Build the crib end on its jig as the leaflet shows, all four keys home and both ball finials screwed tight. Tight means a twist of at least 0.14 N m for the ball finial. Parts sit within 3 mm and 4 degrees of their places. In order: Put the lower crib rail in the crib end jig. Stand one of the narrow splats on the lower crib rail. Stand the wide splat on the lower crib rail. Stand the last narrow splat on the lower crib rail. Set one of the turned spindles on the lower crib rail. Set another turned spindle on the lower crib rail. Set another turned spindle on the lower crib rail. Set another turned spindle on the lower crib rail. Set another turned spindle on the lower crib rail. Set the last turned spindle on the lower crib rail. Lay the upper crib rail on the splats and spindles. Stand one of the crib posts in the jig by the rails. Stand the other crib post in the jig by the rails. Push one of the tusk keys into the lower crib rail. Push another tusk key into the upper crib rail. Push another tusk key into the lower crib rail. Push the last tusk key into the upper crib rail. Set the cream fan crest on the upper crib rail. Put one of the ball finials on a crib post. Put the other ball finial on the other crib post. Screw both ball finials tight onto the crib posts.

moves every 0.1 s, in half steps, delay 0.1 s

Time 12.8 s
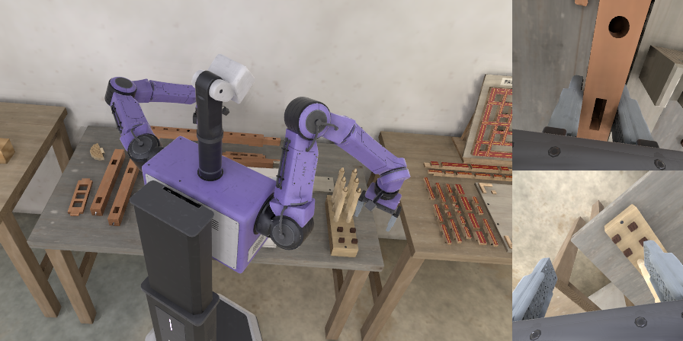C543 R603747463500600500414500551094e534645456 L459783594500600500498500400032e392700551

L624478414
L623486413
L624492414
L622502416
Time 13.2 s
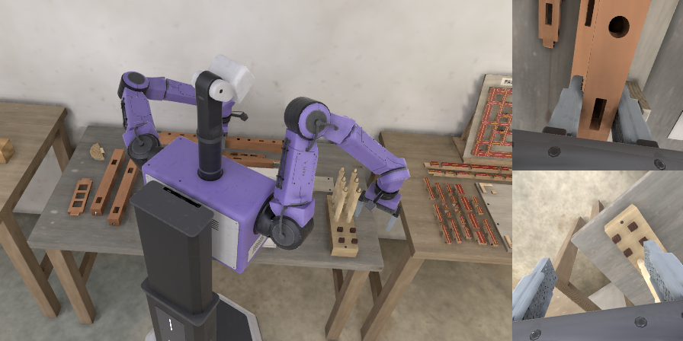C543 R603747463500600500414500551094e534645456 L480779579500600500498500400032e407696556

L612512422
L582526442
L547534466
L520530486
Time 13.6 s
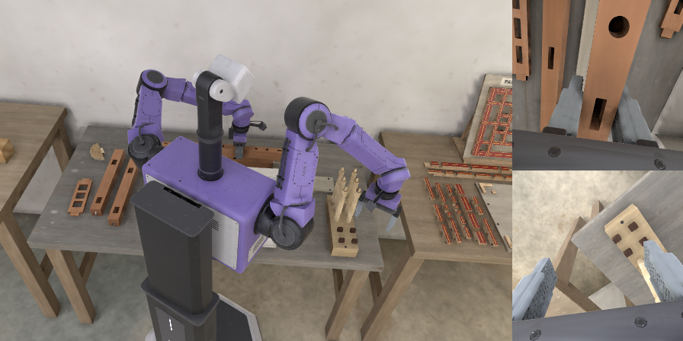C543 R603747463500600500414500551094e534645456 L495781569499600500498500400032e418697558

hold
hold
hold
hold
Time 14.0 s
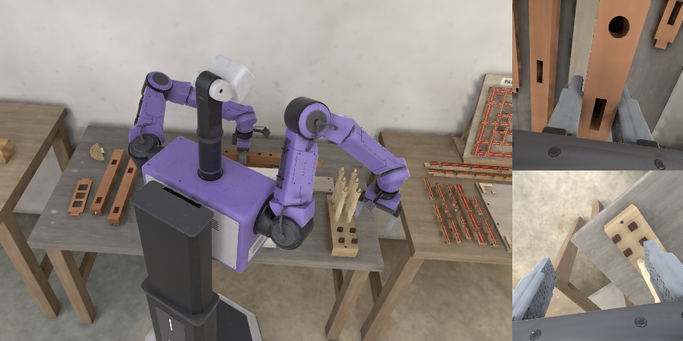C543 R603747463500600500414500551094e534645456 L498785567500600500497500400032e420698559

hold
L499506498
L497514500502500499500
L499524498
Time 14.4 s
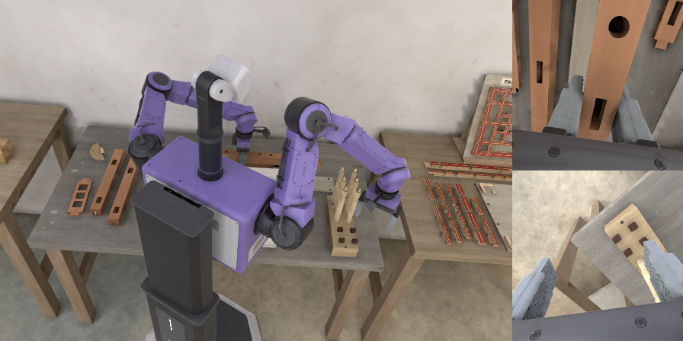C543 R603747463500600500414500551094e534645456 L498785567500600500497500400032e420699559

L500528500
L500530500
L500530500
L500530500
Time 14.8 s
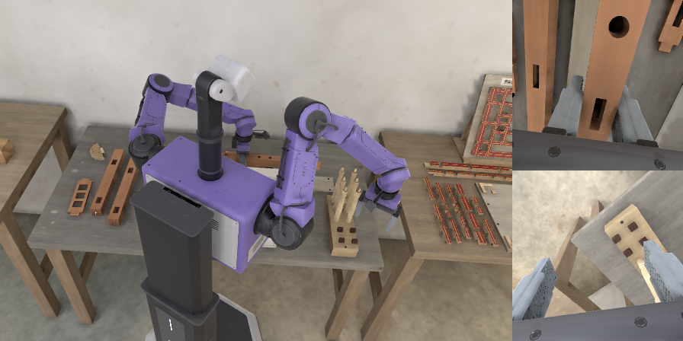C543 R603747463500600500414500551094e534645456 L498790567500600501497501400032e421701559

L500526500
hold
L500508500
hold
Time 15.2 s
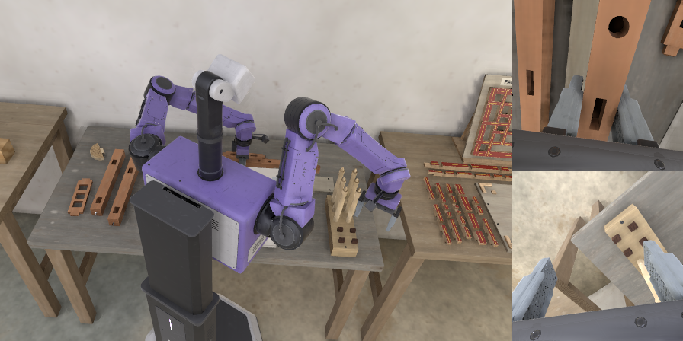C543 R603747463500600500414500551094e534645456 L498794567501600501497501400032e422703559

hold
hold
L500498500
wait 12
L500500500500500500518
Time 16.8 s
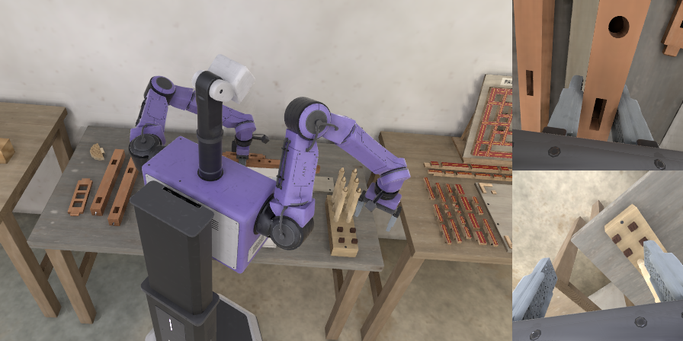C543 R603747462500600500414500551094e534645456 L498794567501600501497501400032e422703559

L500502500
hold
hold
hold
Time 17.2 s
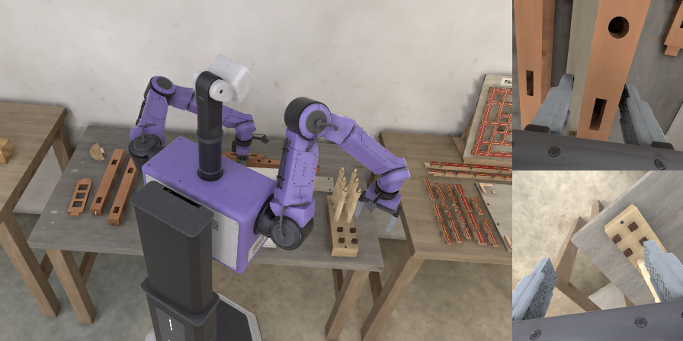C543 R603747462500600500414500551094e534645456 L498794567501600501497501400050e422703559

hold
L499490498
L499470498
L500444500
L500418500
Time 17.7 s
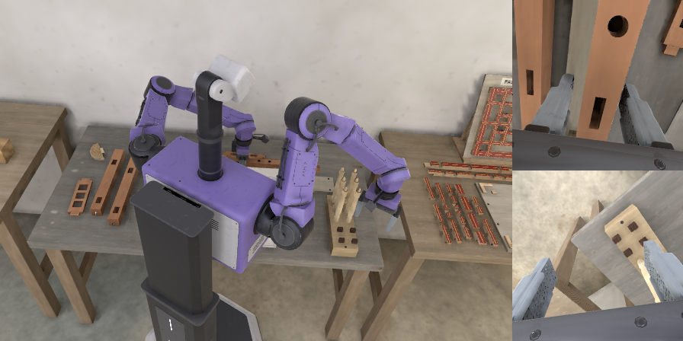C543 R603747463500600500414500551094e534645456 L498792567501600501497501400050e421701559

L497412513499500493500
L489428540499500477500
L481462571496502461500
L468502599496502449500
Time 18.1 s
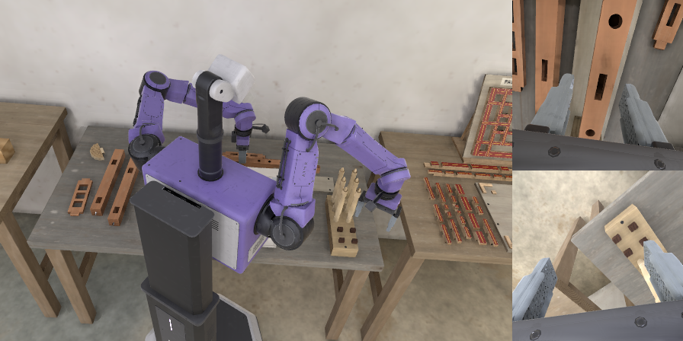C543 R603747462500600500414500551094e534645456 L498781569504600501497501400050e417697558

L458540606497502443500
L452574589498500442500
L455586564500500448505
L462578539502498459500
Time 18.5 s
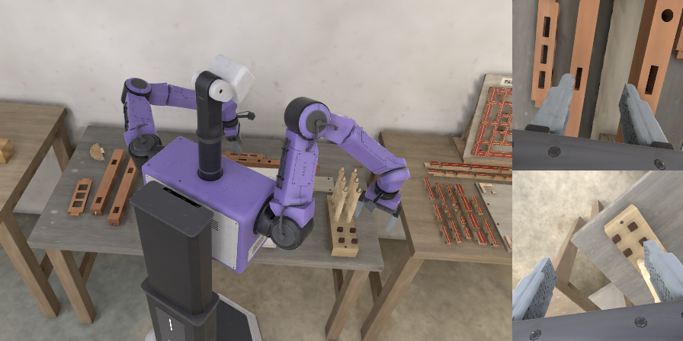C543 R603747463500600500414500551094e534645456 L492784583532595498496499400050e401705555

L473556520503498472500
L485532510
hold
hold
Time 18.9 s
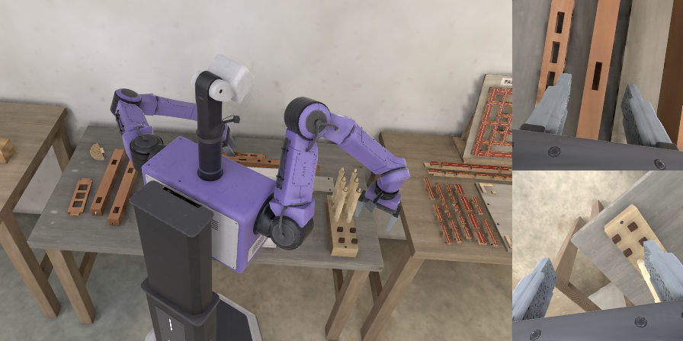C543 R603747462500600500414500551094e534645456 L488794588549587499496500400055e393713552

L500502500
hold
hold
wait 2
L509512498499500498500
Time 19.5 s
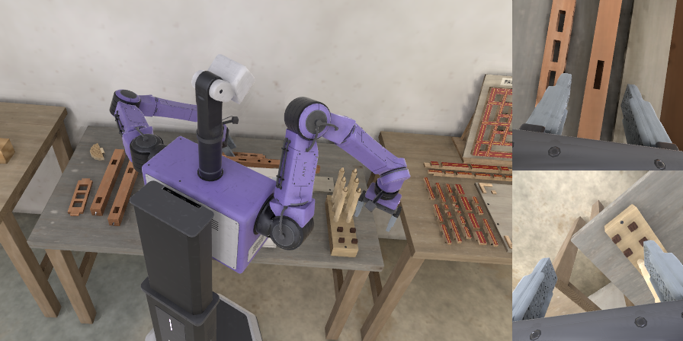C543 R603747462500600500414500551094e534645456 L487795588550587499497501400055e393713552

L516526497
L526544497
L531554497
L531552497
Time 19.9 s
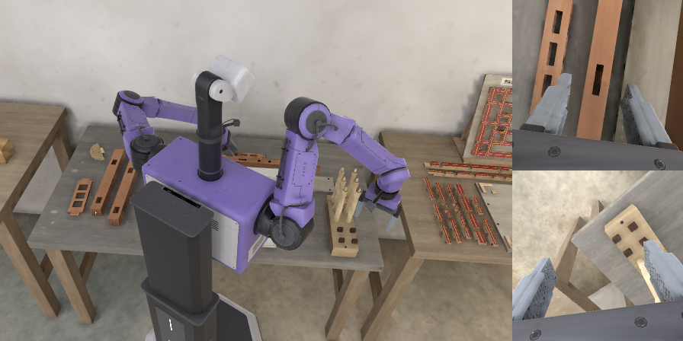C543 R603747462500600500414500551094e534645456 L490799588550586498496500400055e395715553

L524542498500500500500
L516526500
hold
hold
